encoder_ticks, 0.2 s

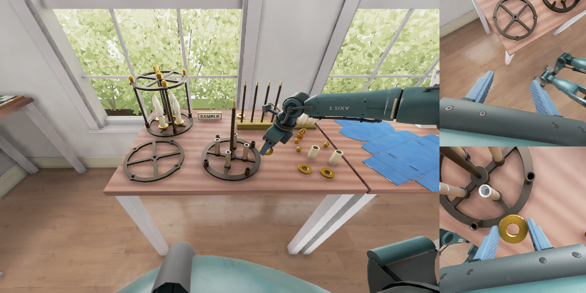R joints 105 53 -121 91 -81 55 -2, 536 -295 93, 21 15 -97, 58 -82 0, 51. L joints 129 74 -104 82 -64 97 -43, 453 433 354, 24 -35 -90, -82 -57 0, 68. Torso joints 377. Base. Camera 112 -18 513, 74 -16 -66, -21 -98 0
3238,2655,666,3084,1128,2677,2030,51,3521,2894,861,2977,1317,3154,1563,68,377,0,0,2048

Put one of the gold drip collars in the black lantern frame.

3271,2571,662,3064,1128,2694,2204,46,3519,2896,860,2979,1317,3151,1562,68,379,0,0,2048
